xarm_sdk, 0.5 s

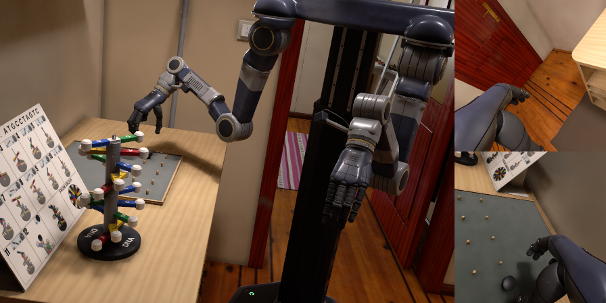R 105 -587 857, 0 1 -100, 87 -50 0, 66, tips 15 6 124, 24 87 126, 7 87 125, -10 40 66, -21 39 59. L 472 125 951, 0 0 -100, -100 0 0, 96, tips 15 12 123, 21 -106 124, 4 -106 125, -13 -107 122, -28 -104 102. Base. Camera 1460 254 1417, -87 -35 -35, -41 90 12
right.set_servo_cartesian([104.8, -586.7, 857.1, -179.9, -0.6, 60.2])
right.set_gripper_position(586)
right.move_thumb(14.7, 6.2, 124.5)
right.move_index(24.2, 87.3, 125.7)
right.move_middle(6.6, 87.4, 125.0)
right.move_ring(-10.2, 40.0, 65.9)
right.move_little(-21.2, 39.4, 59.2)
left.set_servo_cartesian([472.1, 125.4, 950.9, 179.9, 0.0, -90.0])
left.set_gripper_position(850)
left.move_thumb(15.0, 12.0, 123.1)
left.move_index(21.1, -105.7, 124.2)
left.move_middle(4.0, -106.2, 125.3)
left.move_ring(-12.6, -106.9, 121.5)
left.move_little(-28.2, -104.4, 102.2)
base.move(0.0, 0.0, 0.0)

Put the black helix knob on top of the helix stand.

right.set_servo_cartesian([86.6, -595.3, 843.1, -180.0, -0.1, 60.1])
right.set_gripper_position(597)
right.move_thumb(14.8, 5.4, 124.4)
right.move_index(24.2, 87.8, 125.6)
right.move_middle(6.6, 87.9, 125.0)
right.move_ring(-10.3, 40.2, 65.4)
right.move_little(-20.9, 39.5, 59.3)
